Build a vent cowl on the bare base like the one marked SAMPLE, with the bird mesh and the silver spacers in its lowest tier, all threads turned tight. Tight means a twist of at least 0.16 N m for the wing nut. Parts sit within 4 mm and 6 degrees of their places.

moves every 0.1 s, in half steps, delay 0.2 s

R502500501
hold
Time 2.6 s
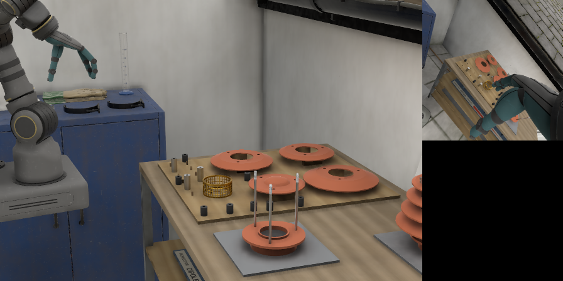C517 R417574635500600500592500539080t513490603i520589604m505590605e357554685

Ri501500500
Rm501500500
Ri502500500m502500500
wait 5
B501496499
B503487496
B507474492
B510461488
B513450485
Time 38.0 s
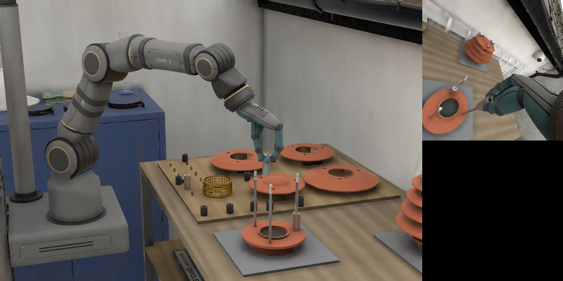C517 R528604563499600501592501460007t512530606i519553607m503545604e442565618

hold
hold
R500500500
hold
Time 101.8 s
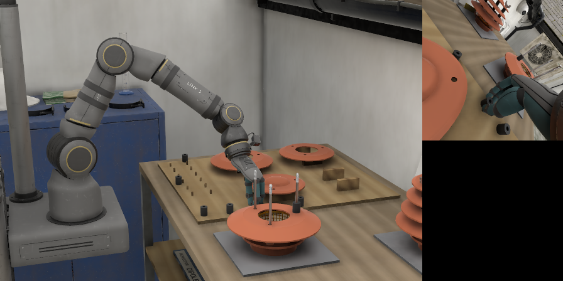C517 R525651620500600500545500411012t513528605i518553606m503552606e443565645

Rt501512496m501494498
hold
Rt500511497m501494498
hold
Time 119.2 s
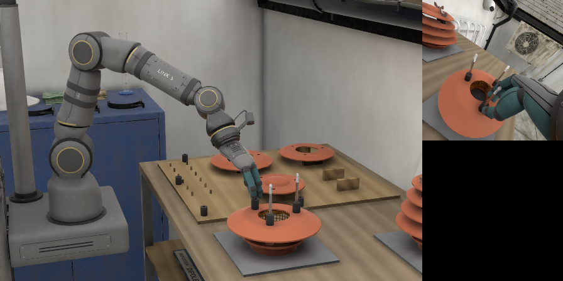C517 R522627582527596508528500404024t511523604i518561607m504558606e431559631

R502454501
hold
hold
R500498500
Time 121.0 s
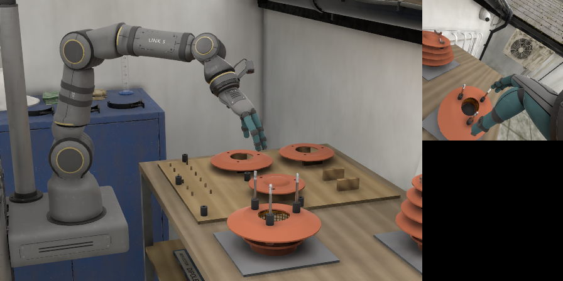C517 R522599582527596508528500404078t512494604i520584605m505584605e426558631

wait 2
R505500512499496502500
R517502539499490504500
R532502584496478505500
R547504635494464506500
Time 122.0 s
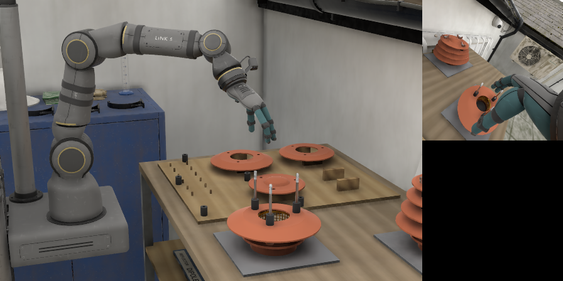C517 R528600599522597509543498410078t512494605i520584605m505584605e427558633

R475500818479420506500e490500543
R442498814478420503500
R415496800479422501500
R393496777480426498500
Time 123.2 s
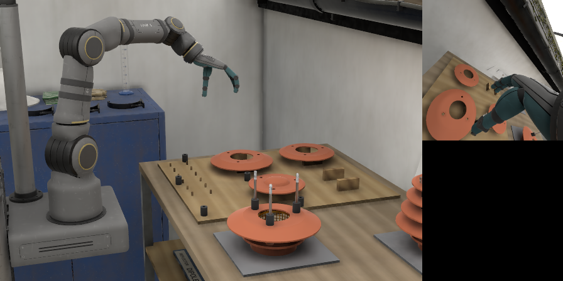C517 R506599704516599497598484486078t512494605i520584605m505584605e423558645

hold
R503518499
R503542499
R503582499
R503616499
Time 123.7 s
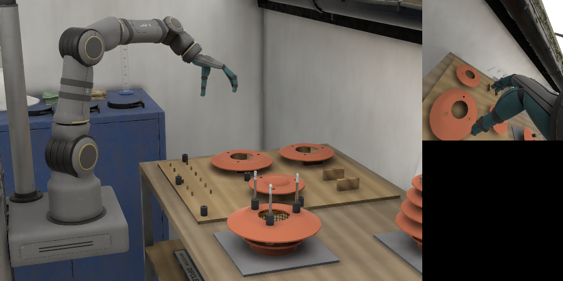C517 R505599705516599498598484487078t512494605i520584605m505584605e423558645

R503640497
R501652496
R501648496
R501638498
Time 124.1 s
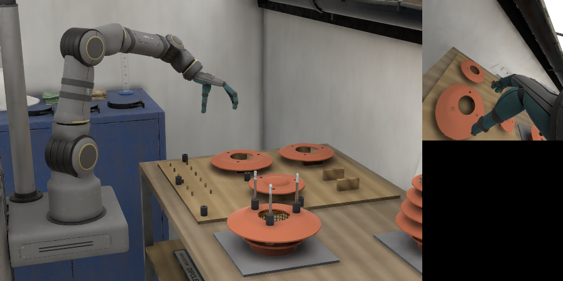C517 R505614705516599498598484486078t512494605i520584605m505584605e423559646

R501610498502498501500
R501580498
R501546498
hold
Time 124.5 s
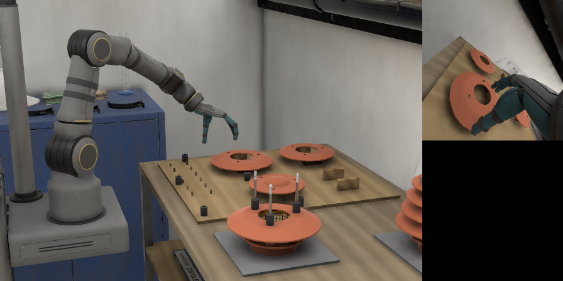C517 R506638704516599498598484487078t512494605i520584605m505584605e427561653

R500506500
hold
hold
hold
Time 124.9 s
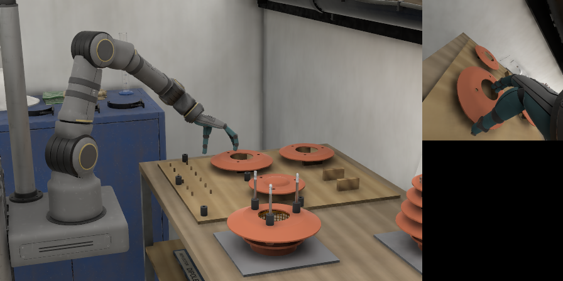C517 R505642704516599498598484487078t512494605i520584605m505584605e428561654

hold
R503518499t500505500i500494500m500494500
R503538499
R503552499499502502500i500495500
R503552499t500503500i500495500m500495500
R503536499t500504500i500495500m500495500
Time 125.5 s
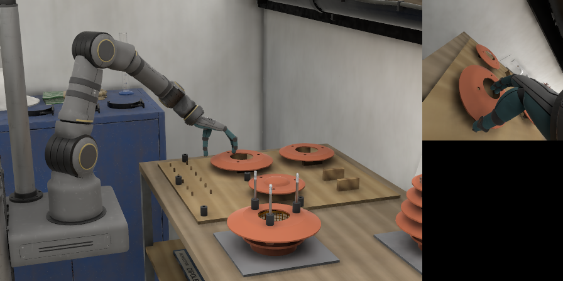C517 R506645704516599498598484487068t513498605i520579605m505579605e428562654

R503520497500500500500t500504500i500495500m500495500
Rt500504500i500495500m500495500
Rt500504500i500495500m500495500
Rt500504500i500495500m500495500
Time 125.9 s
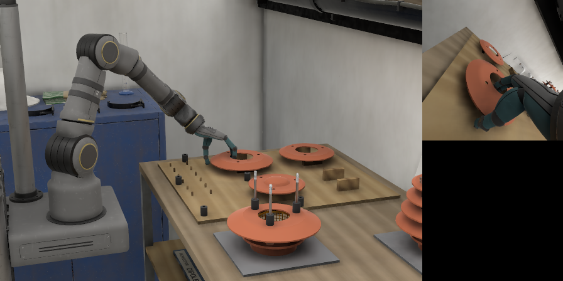C517 R506651704515599498598485486059t513502605i520573605m505574605e430563658

Rt500504500i500495500m500495500
Rt500504500i500501500m500495500
Rt500504500m500495500
Rt500499500m500495500
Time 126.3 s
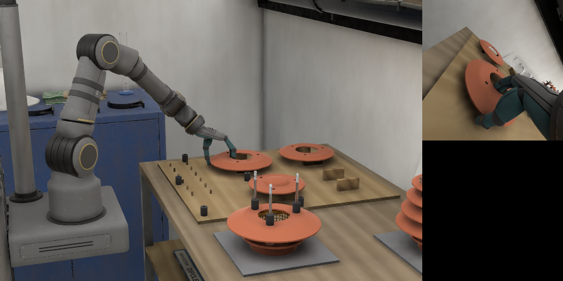C517 R506651704515599498598484487049t513506605i520569605m505567605e430564658

Rm500495500
Rt500501500i500499500m501500500
Rt500510499i500495500m500497499
Rt501518498i500491500m500494498
Rt501523496i500489499m500491497
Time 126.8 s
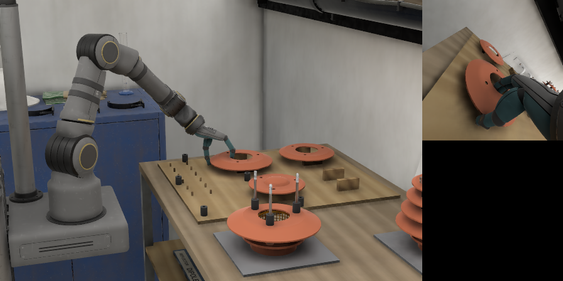C517 R506651704515599498598484487048t513506605i520571605m505563605e430563658

Rt501520497m500491498
Rt501520496i499486498m499490498
Rm499491498
hold
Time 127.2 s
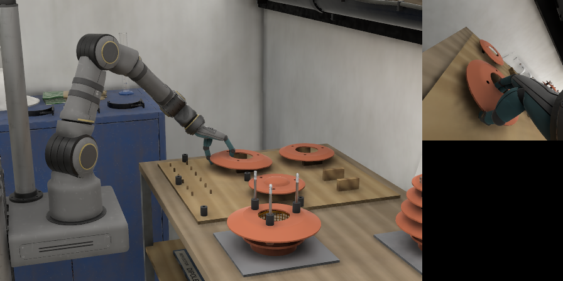C517 R506651704515599498598484487036t513515604i520567605m506559604e430563658

R501496498
R501480496
R501462490
R505440466
R506426435501500498500
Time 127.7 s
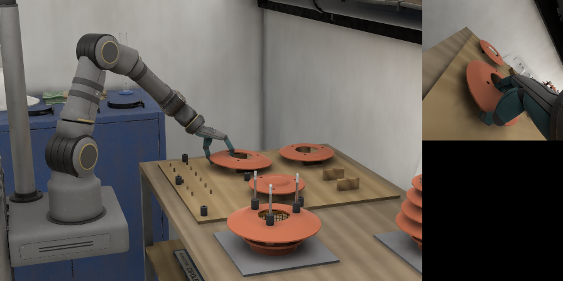C517 R506650704515599498598485487034t513514603i519565605m505558604e430563658

R510428398
R512436372501500496500
R514446359
R514450353501500496500
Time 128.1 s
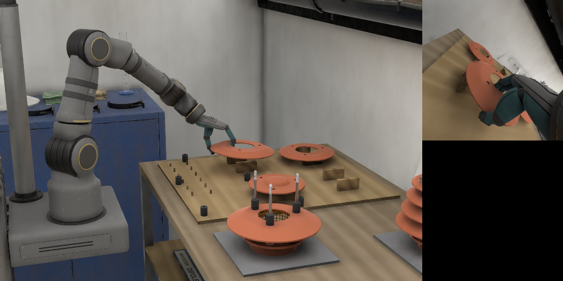C517 R507640694516599498598484487034t513514603i519565605m505558604e426560649

R515452351
R513452351499500496500
R513454351
R513454351e445510423
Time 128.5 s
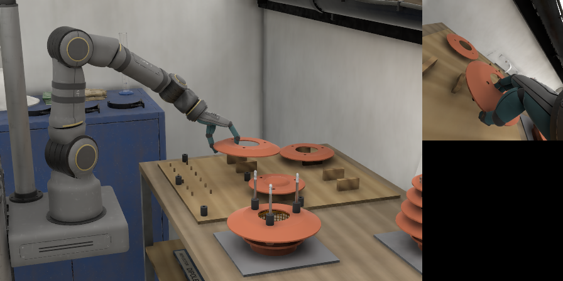C517 R509632672517598499598483487034t512514603i519565605m505558604e418557634

R515454351501500498500
R515454351501498496500
R515454351
R515454349
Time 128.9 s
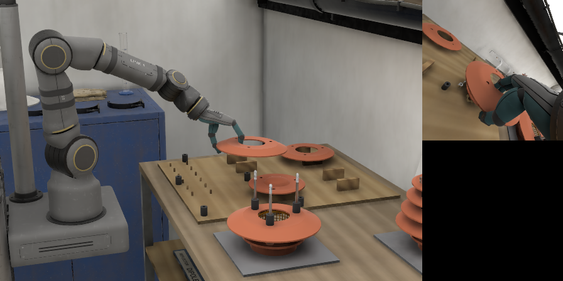C517 R511625649519598500597481487034t512514603i519565605m505558604e409558622

R515456349499500496500e473526434
R515460349
R516464347501500496500
R516468347
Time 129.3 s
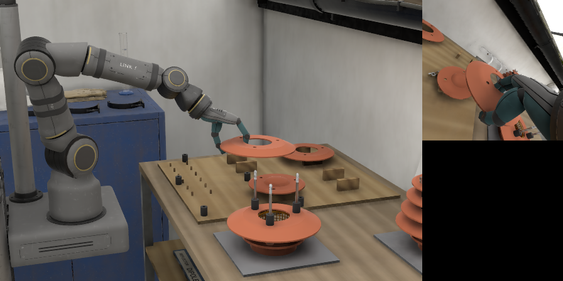C517 R513618626520598500597480488034t512514603i519565605m505558604e403561612

R517474346e499542426
R515480345499500497500e503548425
R514486347499500496500
R514492353
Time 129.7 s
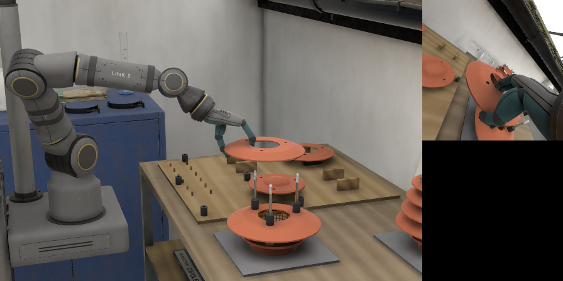C517 R515613602522598502597479488034t512514603i519565605m505558604e401566601

R512502373
R510514398501500498500
R508526435
R505532466
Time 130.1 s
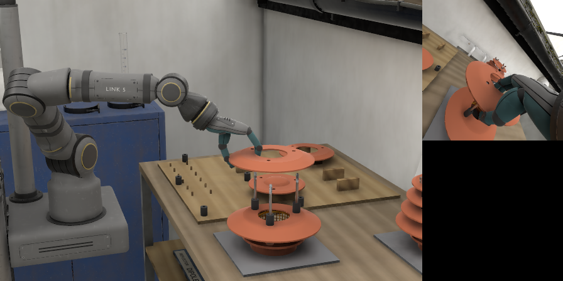C517 R517612580523597502597477488034t512514603i519565605m505558604e403574590

R502524486
R501514498
R502504501
hold
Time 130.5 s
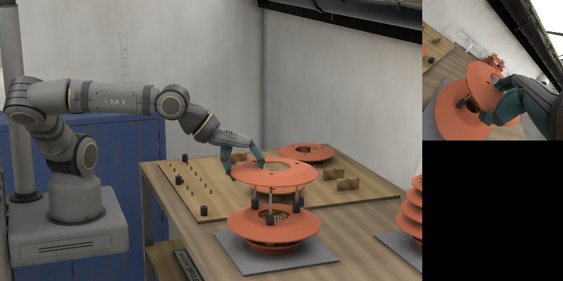C517 R518616574523597502597477488034t512514603i519565605m505558604e404578586

hold
Rt502519497m500493499
hold
hold
hold
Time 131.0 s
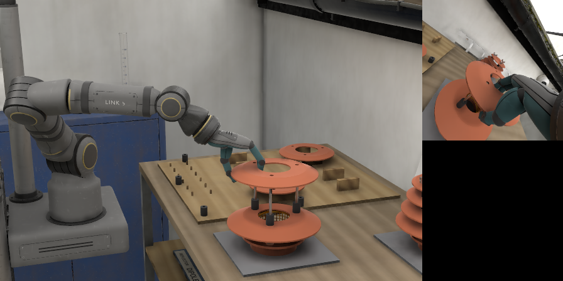C517 R518617574523597502597477488034t512514603i519565605m505558604e404578586

hold
R501504503
R501508504501502498500
R500512506501504498500
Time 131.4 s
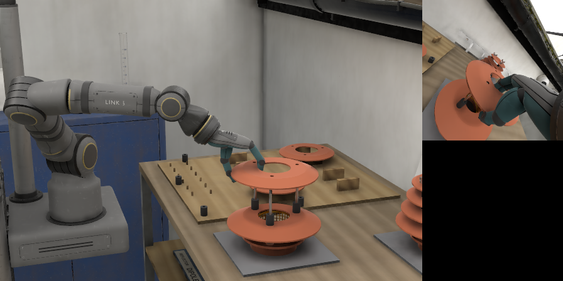C517 R518617574523597502597477488035t512514604i519565605m506558605e404578586

R502512507
R502514507501504498500
R503514505501504498500
R503514505
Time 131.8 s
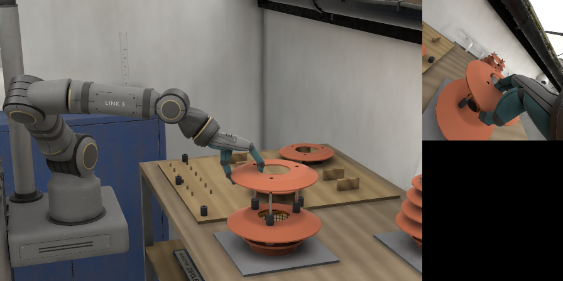C517 R518618575524597502596477486035t512514604i519565605m506558605e404577587

R503510505500502500500
R501508504
R499504502
R498502499
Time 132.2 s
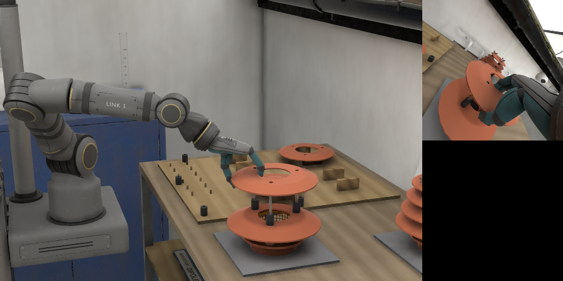C517 R518621575524597502596476485035t512514604i519565605m506558605e404576588

R499502497
hold
R503502497
R504502499
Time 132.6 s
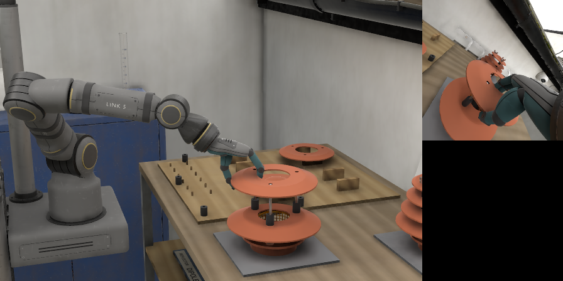C517 R518621575524597502596476484035t513514604i519565605m506558605e404576588

hold
R503502503
hold
R499504502
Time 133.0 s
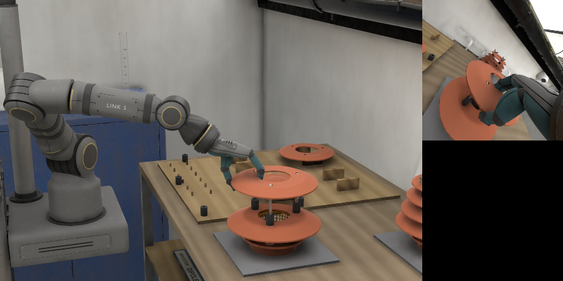C517 R518622575524597502596477484035t513514604i519565605m506558605e404576588

hold
hold
hold
R502502501
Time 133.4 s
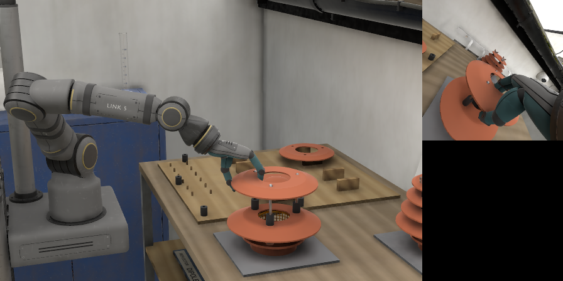C517 R518623575524597502596477484035t513514604i519565605m506558605e404576588

R501516503
R501532503
R501556503
R500572500
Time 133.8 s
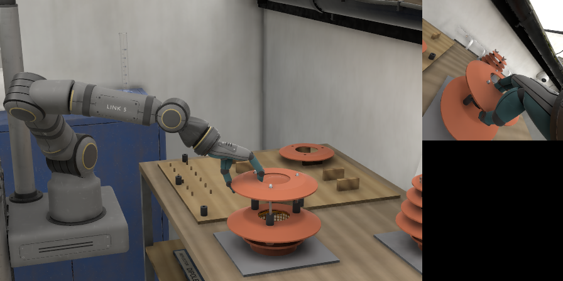C517 R518624575524597502596476484035t513514604i519565605m506558605e404576588

R502568501
R502554501e511504493
R500532500e506504494
Re502504494
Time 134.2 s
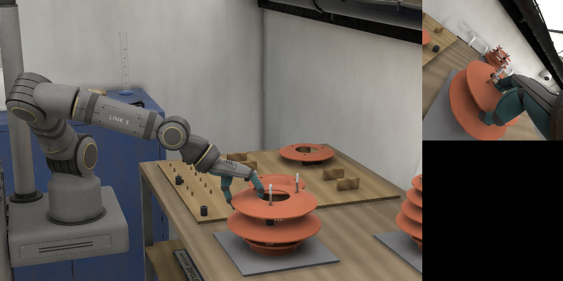C517 R518634575524597502596477484035t513514604i519565605m506558605e406576587

hold
hold
hold
R502502501t502514498i500491499m499494498
R502502501500500500500t501505500i500497500m500498500
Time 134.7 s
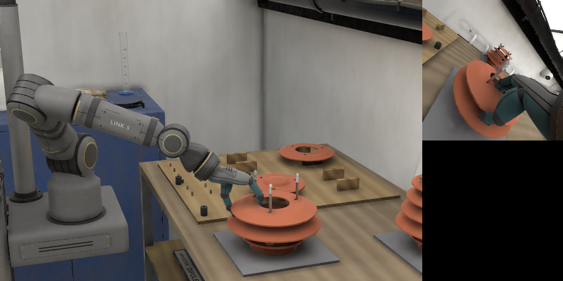C517 R518637575524597502596477484035t513514604i519565605m506558605e406577586

Rt500499500i500501500m500501500
R502504501t500499500
Rt500499500i500502500m500502500
R502506501t500499500i500502500m500502500
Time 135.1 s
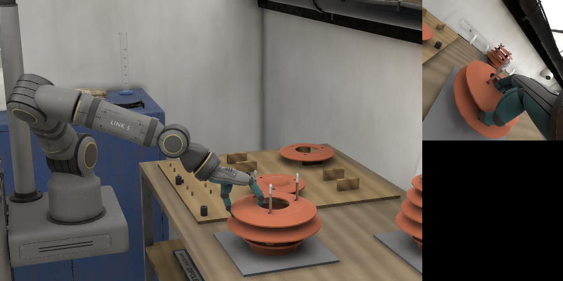C517 R518637575524597502596477484037t513512604i520566605m506558605e406577586

Rt500496500i500505500m500508500
R502502501t500489500i500512500m500520500
R502488501t500483500i500514500m499525500
R502466501t500482499i500509500m499517500
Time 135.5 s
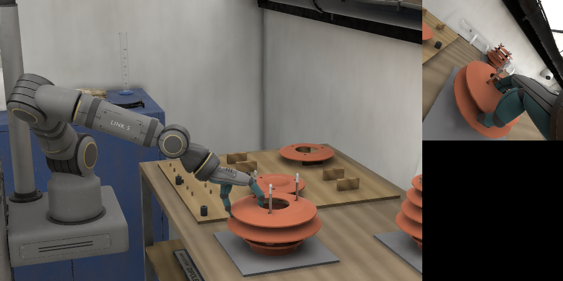C517 R518637575524597502596477484043t513510604i520569605m506561604e406577586

R502430501t500490500i500503500m499506500
R502398501t500501500m500499500
R502382501t500506501
R500384500
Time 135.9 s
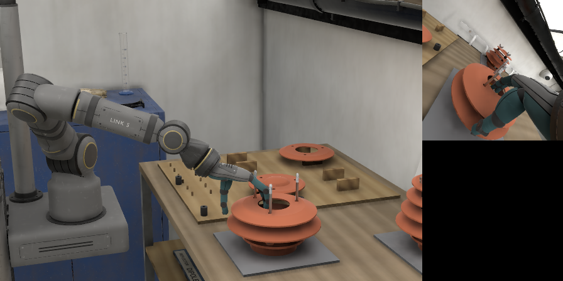C517 R518634575524597502596477484078t512491603i520582605m505583605e406577587

R499406502
R499432502
R501460503
hold
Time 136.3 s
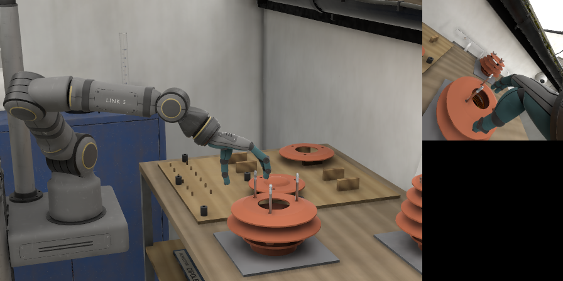C517 R518615575524597502596477484072t513497604i520582605m505582605e404576588

hold
R502498501
hold
hold
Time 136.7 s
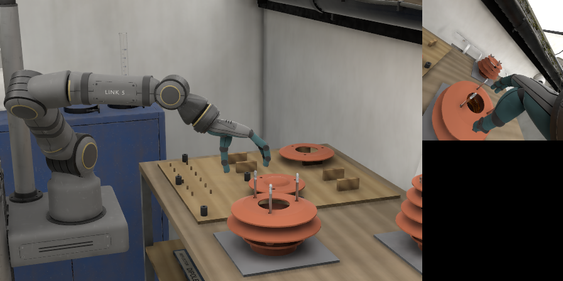C517 R518611575524597502596477484072t513497604i520582605m505582605e404575588

R499486502t500506500i500493500m500494500
R496468505t500512500i500487500m500488500
R482448517t500512500i500487500m500487500e484496510
R470436528t500512500i500487500m500488500e474494517
R465442531t500510500i500495500m500490500e469494517
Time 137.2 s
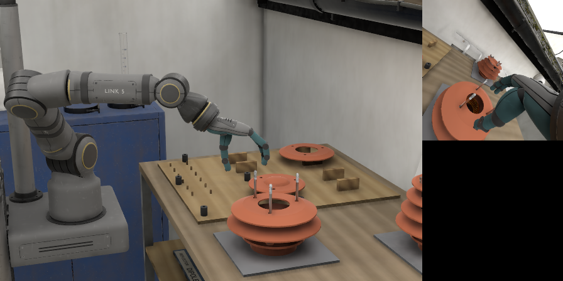C517 R517610575524597502596477484061t513502605i520575605m505577605e404575589

R470456526t500504500i500495500m500495500e474494515
R482474517t500503500i500497500m500496500
R492488510t501500500i500499500m500499500
Rt501508499i500496500m500496500
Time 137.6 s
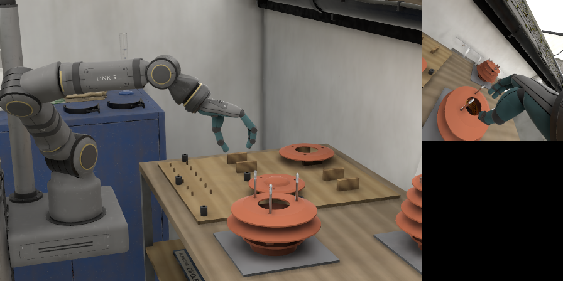C517 R513601579524597502596476484037t513514605i520565605m505563605e399574591

Rt500500499i501500500m500500501
Rt500508499i500496500m500496500
Rt499499500i500501500m500501500
hold
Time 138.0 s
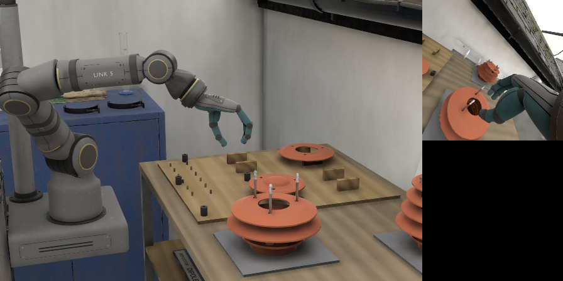C517 R511599581524597502596476484031t513518604i520561605m505561605e398574592

R501492498498502499500
R499472497494504498500
R495442496489506494500e496476530
R493408502483508493500e496462551
R492378512478510491500e499450575
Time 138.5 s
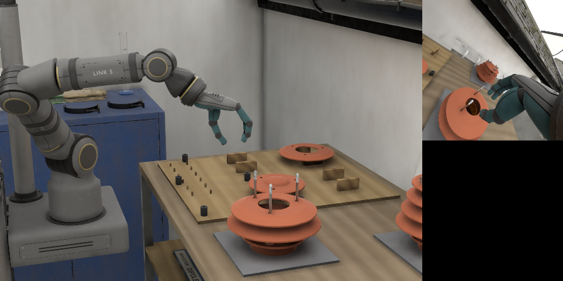C517 R511597580525597500596476484031t513518604i520562605m505562605e398574592

R496358532471510491500e507442595
R507354557467506491500e520440612
R525364586466502495500e540442622
R549390615468498502500e564448626
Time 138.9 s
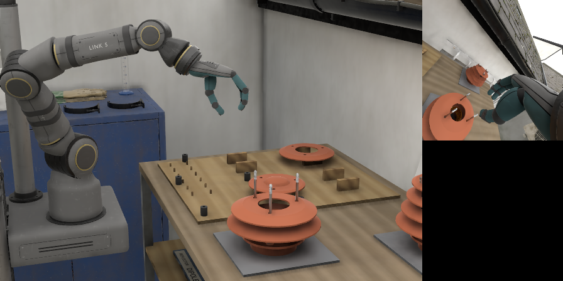C517 R510579582529595487593469482031t513518604i520562605m505562605e398567602

R576430634472492510500e588460623
R602478645477486518500e613474610
R624530641486480525500
R634576630496478530500
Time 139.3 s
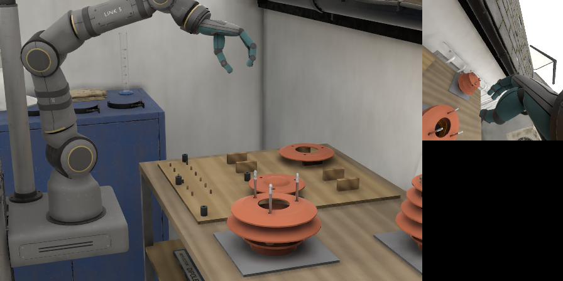C517 R517561598528592472594468489031t513518604i520562605m505562605e406558621

R635610609508476532500e644522543
R625630587519478531500e637534517
R611636561528478530500e627542491
R593632539535482528500e611546475
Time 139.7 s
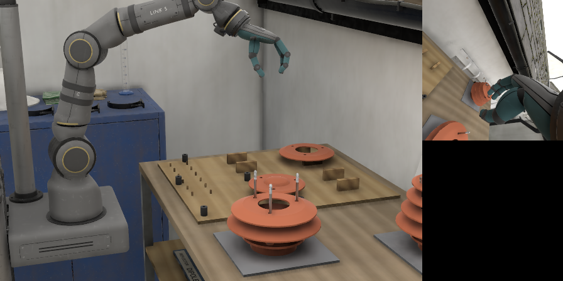C517 R536572619517594472599483501031t513518604i520562605m505562605e427558634

R572614523535484522500e592546469
R554592514532488517500e572542467
R538568506528492511500e550534470
R525542502519496506500
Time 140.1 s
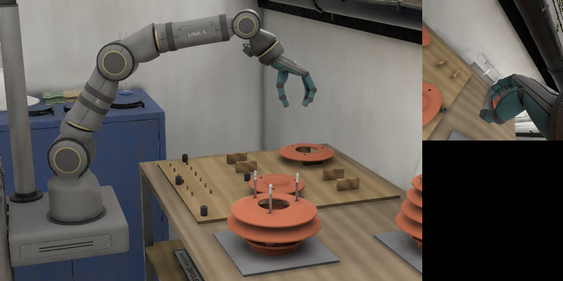C517 R550592626504599489600497508032t513518604i520562605m505562605e446565632

R513522500511498504500
hold
hold
hold
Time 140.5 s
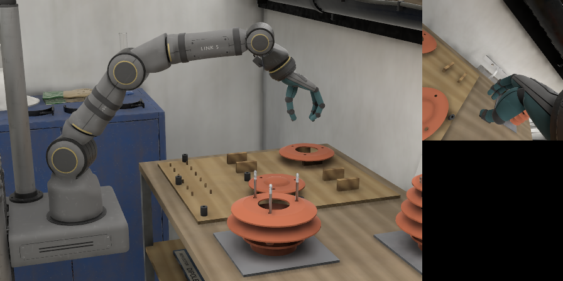C517 R554599627500600500599500511032t513518604i520562605m505562605e452569628

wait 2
R500520500
R500544500
R500584500
R500616500
